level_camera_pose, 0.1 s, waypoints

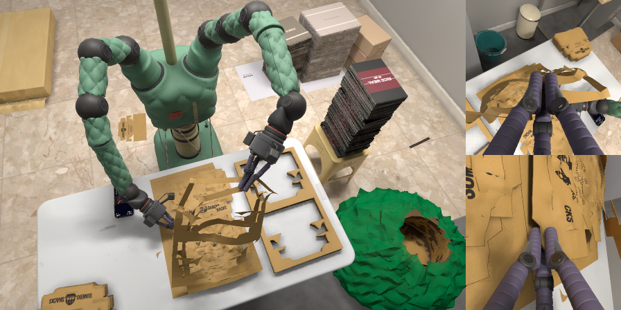R -179 1218 329, 75 50 -43, 43 -87 -25, 5. L 56 744 319, -49 51 -71, -75 -66 3, 5. Camera 1989, 3 87 49, 100 -4 0
R455804332575550457543413475005 L514686330451551429425434503005

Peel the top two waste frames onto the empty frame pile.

R455804332575549456543413475000 L515684327452551429425434504000
